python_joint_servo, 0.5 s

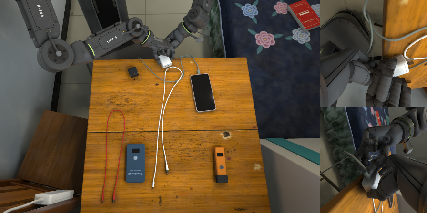R joints 62 13 -113 110 5 -55 34, 361 113 668, 51 -3 -86, 8 100 2, 35, tips 2 13 103, 15 60 105, -2 61 105, -9 36 47, -19 35 42. L joints 1 56 -41 112 94 -48 121, 326 116 673, 16 -99 -5, 24 -1 97, 0, tips 10 -35 103, 21 -46 106, 6 -48 106, -9 -36 47, -18 -35 42. Torso joints 611. Base. Camera 827 -133 1551, -30 15 -94, 44 90 0
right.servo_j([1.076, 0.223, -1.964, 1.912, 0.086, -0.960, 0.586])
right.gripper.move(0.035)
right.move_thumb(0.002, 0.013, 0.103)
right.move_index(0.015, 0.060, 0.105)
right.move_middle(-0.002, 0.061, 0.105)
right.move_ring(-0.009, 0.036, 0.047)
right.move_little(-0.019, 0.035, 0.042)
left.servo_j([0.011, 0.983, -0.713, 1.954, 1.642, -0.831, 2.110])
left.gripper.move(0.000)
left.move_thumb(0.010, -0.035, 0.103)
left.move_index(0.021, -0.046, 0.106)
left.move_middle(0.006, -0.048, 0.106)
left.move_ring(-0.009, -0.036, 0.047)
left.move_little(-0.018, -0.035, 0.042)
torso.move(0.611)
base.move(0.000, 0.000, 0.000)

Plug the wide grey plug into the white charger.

right.servo_j([1.060, 0.215, -1.973, 1.915, 0.067, -0.981, 0.586])
right.gripper.move(0.020)
right.move_thumb(0.016, 0.063, 0.080)
right.move_index(0.017, 0.035, 0.096)
right.move_middle(0.005, 0.035, 0.093)
right.move_little(-0.018, 0.035, 0.042)
left.servo_j([0.038, 0.977, -0.713, 1.952, 1.638, -0.851, 2.129])
left.move_thumb(0.020, -0.076, 0.072)
left.move_index(0.013, -0.019, 0.090)
left.move_middle(0.003, -0.022, 0.089)
left.move_ring(-0.009, -0.036, 0.046)
left.move_little(-0.018, -0.034, 0.043)
